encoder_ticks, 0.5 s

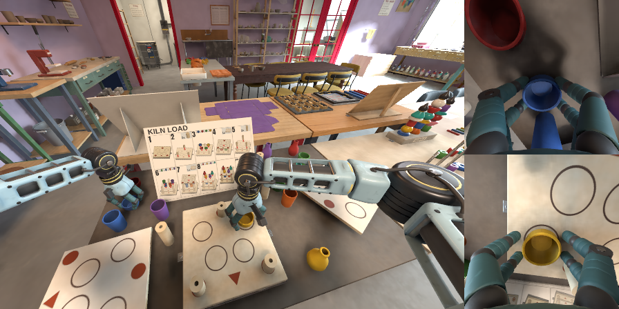R joints 89 21 -97 103 -92 83 143, 407 -10 64, 0 0 -100, -49 87 0, 61, tips 19 -39 131, 19 38 131, -19 39 131, -19 -39 131. L joints 98 76 -114 94 -89 74 -74, 452 438 25, 0 0 -100, -2 -100 0, 36, tips 19 26 130, 19 -26 131, -19 -26 131, -19 28 131. Torso joints 621. Base. Camera 139 10 552, 77 7 -63, 9 -100 0
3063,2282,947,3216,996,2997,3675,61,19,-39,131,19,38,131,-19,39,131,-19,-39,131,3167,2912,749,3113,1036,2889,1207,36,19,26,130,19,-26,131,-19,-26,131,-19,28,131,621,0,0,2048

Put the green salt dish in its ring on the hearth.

3111,2321,994,3169,1056,3055,3653,61,19,-39,131,19,39,131,-19,40,131,-19,-39,131,3241,2940,811,3201,1048,3020,1266,22,19,14,127,19,-4,123,-19,-5,124,-19,6,124,621,0,0,2048
